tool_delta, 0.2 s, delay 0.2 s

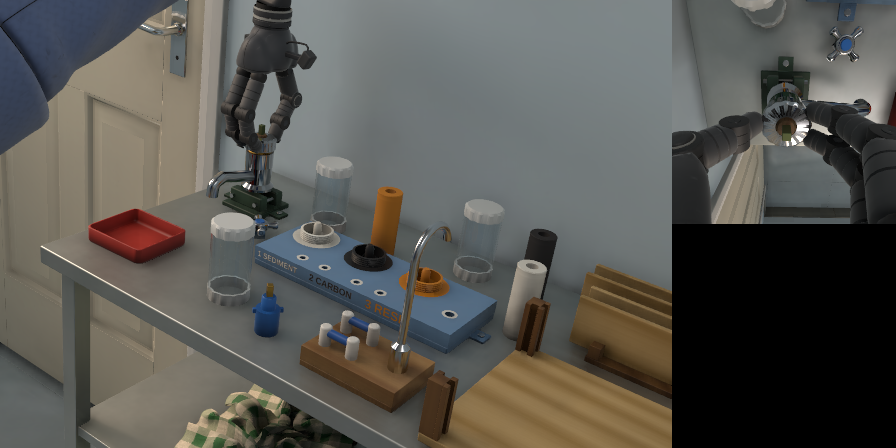R -65 483 1370, 0 100 0, -63 -1 -78, 39, tips 0 -31 175, 15 30 177, -15 31 177. Camera 1425, 5 42 91, 99 -11 0

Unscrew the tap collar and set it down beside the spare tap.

R497501497501500397485t500535485i500473491m500472490
